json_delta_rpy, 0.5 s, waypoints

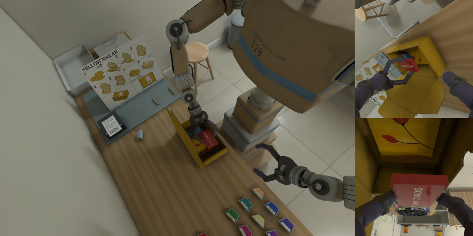R 381 39 113, 1 67 -75, -100 1 0, 52, tips 0 -31 146, 0 38 146. L 293 252 230, 14 -70 -70, 49 67 -57, 80, tips 0 49 147, 0 -48 147. Base. Camera 588 302 950, -14 -46 -88, -87 49 -11

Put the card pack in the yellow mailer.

{"right": {"position": {"x": -1.4, "y": 10.4, "z": 1.1}, "rotation": {"roll": 0.5, "pitch": -0.1, "yaw": 1.0}, "grip": 0.30, "thumb": {"thumb_x": 0.0, "thumb_y": 16.2, "thumb_z": -4.7}, "index": {"index_x": 0.0, "index_y": -22.8, "index_z": -4.9}}, "left": {"position": {"x": -0.2, "y": -1.1, "z": 0.3}, "rotation": {"roll": -0.1, "pitch": 0.0, "yaw": 0.0}, "thumb": {"thumb_x": 0.0, "thumb_y": -0.4, "thumb_z": 0.0}, "index": {"index_x": 0.0, "index_y": -0.3, "index_z": 0.0}}, "base": {"forward": 0.0, "left": 0.1, "turn_left": 0.0}}
